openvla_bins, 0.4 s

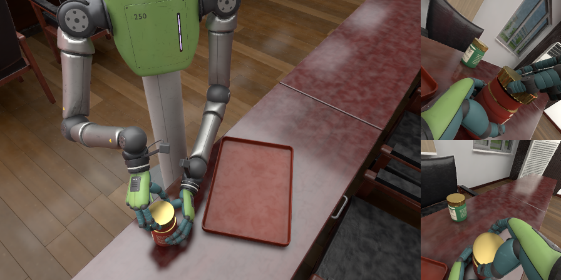R -139 206 864, 43 69 58, -28 72 -63, 68, tips 15 4 125, 24 87 125, 6 88 125, -10 40 58, -21 40 53. L -144 268 929, -79 59 -18, -58 -62 53, 70, tips 17 -5 125, 21 -89 125, 4 -90 125, -13 -90 121, -28 -87 109. Camera 1696, 0 -65 -76

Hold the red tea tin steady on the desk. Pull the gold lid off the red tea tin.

128 117 116 128 128 128 142 128 128 128 128 128 128 128 128 128 128 129 127 128 128 128 128 127 127 128 128 128 147 127 128 127 128 128 128 128 128 128 128 128 128 128 128 128
